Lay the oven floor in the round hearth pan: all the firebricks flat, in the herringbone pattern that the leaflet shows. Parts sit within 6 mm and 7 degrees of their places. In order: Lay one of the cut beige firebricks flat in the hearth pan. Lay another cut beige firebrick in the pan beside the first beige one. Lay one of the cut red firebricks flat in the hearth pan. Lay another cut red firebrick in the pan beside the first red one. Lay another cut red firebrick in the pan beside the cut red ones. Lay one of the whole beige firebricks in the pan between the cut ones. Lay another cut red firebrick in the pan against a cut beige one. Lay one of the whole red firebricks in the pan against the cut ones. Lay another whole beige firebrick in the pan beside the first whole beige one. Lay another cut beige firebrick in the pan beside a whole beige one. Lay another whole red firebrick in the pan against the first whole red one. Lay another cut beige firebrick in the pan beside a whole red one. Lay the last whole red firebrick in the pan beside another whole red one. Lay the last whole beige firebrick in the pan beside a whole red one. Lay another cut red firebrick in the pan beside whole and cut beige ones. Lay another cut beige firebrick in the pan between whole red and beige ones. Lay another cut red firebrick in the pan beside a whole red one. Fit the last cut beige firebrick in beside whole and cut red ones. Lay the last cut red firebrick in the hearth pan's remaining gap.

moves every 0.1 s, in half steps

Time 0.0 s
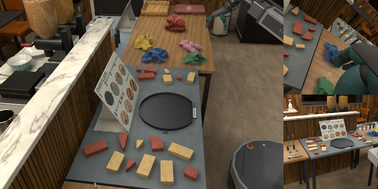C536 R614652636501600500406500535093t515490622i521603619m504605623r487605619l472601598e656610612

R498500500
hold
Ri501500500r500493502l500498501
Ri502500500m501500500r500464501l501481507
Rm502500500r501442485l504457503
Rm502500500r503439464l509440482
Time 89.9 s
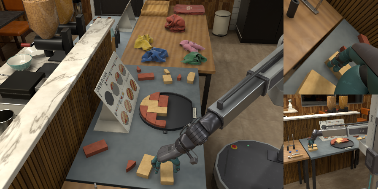C536 R523720415500600500400500505066t515508622i524588623m507588623r492531579l482532570e569665434

hold
R504514504500498500500
R508530504
R508538502
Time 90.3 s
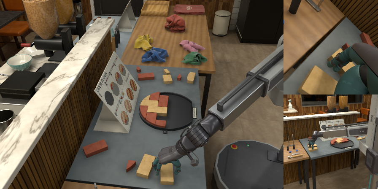C536 R524724416500600500400500504066t515508622i524588623m507588623r492531579l482532570e570668435

R502538502t500503500m500498500
R500528502t500507500i500497500m500495500
R498516502t500510500i500493500m500492500
Rt500510500i500490500m500490500
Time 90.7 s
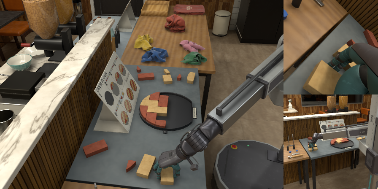C536 R524730416500600500400500504054t515514622i524583623m507582623r492531579l482532570e571673435

Rt500502500i500490500
Rt500500499i499500500m499497499
Rt501515497i499494500m499491498r500499497l501500498
Rt503530492i498488499m499485496r500499496l501499496
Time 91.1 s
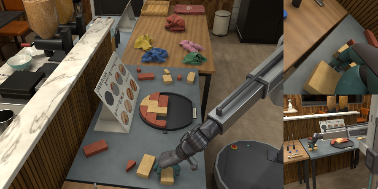C536 R524730416500600500400500504050t515514622i523580623m506580623r492531577l482532569e570674435

Rt503534490i499485498m500483495r500499496l502499496
R500494502t503535489i499482497m500479494r500499496l502499496
R500478502i499481498r500499496l502500496
R500460506500498500500m499479494r500499496l501499496
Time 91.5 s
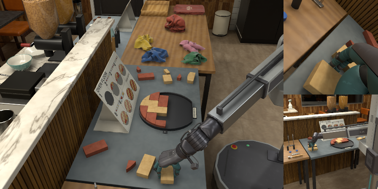C536 R525727416500600500400500504049t515516622i524579623m507579623r492529573l484531563e571672435

R501440522500490500500t503535488i498482498r500499496l501499496
R504432544500480500500r500499496l500500497
R510450581500464500500r500499496
R512478613500450500500r500499496l500500498
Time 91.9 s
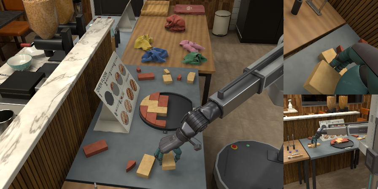C536 R526717428500600501401500484049t515516622i523579623m506579623r492528569l484530559e572662447

R513496627498444500500r500499496l500500498
R513500629498442500500
R513498629500442500500
R513498629500442500500
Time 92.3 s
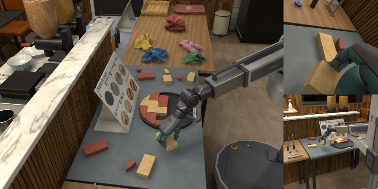C536 R529717455500600500417500444049t515516622i523579623m506579623r492527566l483530557e573661480

R513498629500442500500r500501498l500501500
R513498631500442500500
R515498629500442500500
R515500627500442500500t502535488r499501498
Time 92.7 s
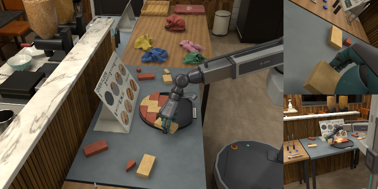C536 R533717482499600500448499414049t515516622i523579623m506579623r492528565l483531557e569661509

R514502625500444498500
R512506617502448498500
R511510597502456498500
R508512571502468498500
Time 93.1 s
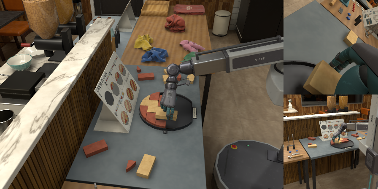C536 R535718504499600499481499402049t515516622i523579623m506579623r492529564l483531557e563663532

R504508538502482498500
R501502514
hold
hold
